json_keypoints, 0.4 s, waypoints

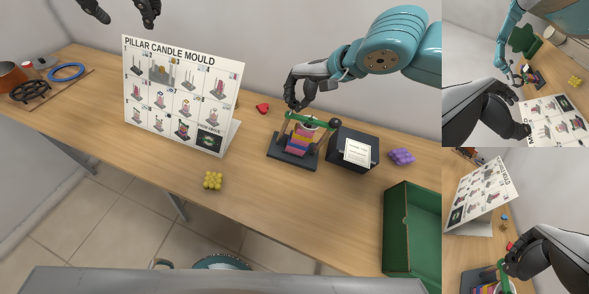R 524 -183 202, 1 0 -100, 91 41 1, 22, tips 16 27 124, 21 65 125, 4 63 126. L 451 152 419, 46 -3 -89, 7 100 0, 54, tips 15 -12 124, 21 -81 125, 4 -82 125. Base. Head 2 54. Camera 145 2 521, 58 2 -81, 3 -100 0
{"right": {"points": [522.7, -183.5, 322.0, 504.7, -191.8, 201.8, 543.1, -174.6, 202.3], "thumb": [16.5, 27.1, 124.3], "index": [20.7, 64.9, 125.4], "middle": [4.1, 63.4, 125.8]}, "left": {"points": [396.0, 155.6, 525.8, 453.6, 188.7, 419.4, 448.3, 115.2, 419.1], "thumb": [15.2, -12.4, 124.3], "index": [20.9, -80.6, 125.1], "middle": [3.7, -81.5, 125.0]}, "base": [0.0, 0.0, 0.000], "head": [0.028, 0.951]}

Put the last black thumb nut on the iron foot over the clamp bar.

{"right": {"points": [522.6, -181.3, 312.0, 511.3, -186.7, 191.9, 536.5, -175.7, 192.2], "thumb": [17.4, 39.6, 121.2], "index": [20.2, 56.6, 123.2], "middle": [4.6, 58.2, 123.8]}, "left": {"points": [394.8, 155.4, 526.2, 453.0, 188.6, 420.0, 448.5, 115.1, 420.1], "thumb": [15.3, -12.5, 124.3], "index": [20.9, -80.4, 125.2], "middle": [3.8, -81.3, 124.9]}, "base": [0.2, 0.5, 0.000]}
